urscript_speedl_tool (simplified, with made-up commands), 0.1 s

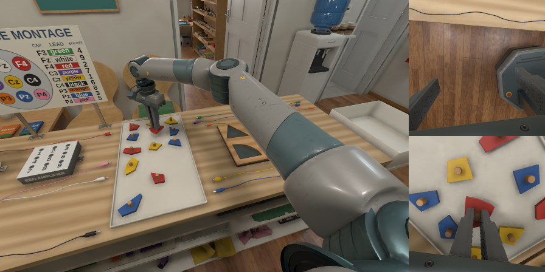R -220 490 634, 0 100 0, -86 0 51, 12. L -520 328 11, 0 100 0, 88 0 48, 128. Base. Head -29 41. Camera 555, 0 66 75, 100 0 0

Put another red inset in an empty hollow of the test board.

right: speedl(in_tool([-0.078, -0.158, -0.043, 0.01, 0.01, 1.12]), a=5)
right: rq_move(241)
left: speedl(in_tool([0.000, 0.000, 0.000, 0.00, 0.00, 0.00]), a=5)
left: rq_move(0)
set_base([0.000, 0.000, 0.00])
set_head([0.00, 0.00])
